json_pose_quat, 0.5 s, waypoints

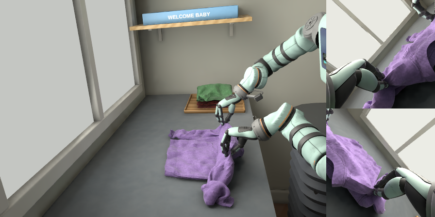R 419 -99 860, 14 3 -99, 97 17 14, 0, tips 13 33 105, 19 43 106, 5 43 105. L 406 139 858, 41 -5 -91, -90 13 -41, 0, tips 13 -30 105, 19 -41 105, 4 -39 106. Base. Camera 406 958 1290, 21 -92 -32, -98 -20 -9
{"right": {"position": [0.419, -0.099, 0.860], "rotation": [0.043, 0.641, 0.765, 0.055], "gripper": 0.000, "thumb": [0.013, 0.033, 0.105], "index": [0.019, 0.043, 0.106], "middle": [0.005, 0.043, 0.105]}, "left": {"position": [0.406, 0.139, 0.858], "rotation": [0.139, -0.642, 0.737, -0.158], "gripper": 0.000, "thumb": [0.013, -0.030, 0.105], "index": [0.019, -0.041, 0.105], "middle": [0.004, -0.039, 0.106]}, "base": [0.000, 0.000, 0.000]}

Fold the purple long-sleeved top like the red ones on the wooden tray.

{"right": {"position": [0.422, -0.089, 0.921], "rotation": [0.040, 0.637, 0.768, 0.047], "thumb": [0.016, 0.059, 0.092], "index": [0.016, 0.025, 0.097], "middle": [0.004, 0.035, 0.101]}, "left": {"position": [0.413, 0.152, 0.920], "rotation": [0.106, -0.645, 0.747, -0.122], "thumb": [0.016, -0.057, 0.093], "index": [0.015, -0.024, 0.097], "middle": [0.004, -0.030, 0.100]}}
